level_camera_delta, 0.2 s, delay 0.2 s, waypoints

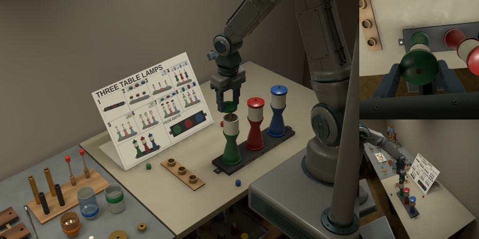R 95 875 1316, -1 100 0, 79 1 61, 56. Base. Camera 1899, -4 57 82, 100 7 0

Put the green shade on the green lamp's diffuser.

R508510490500500500494 B500500500
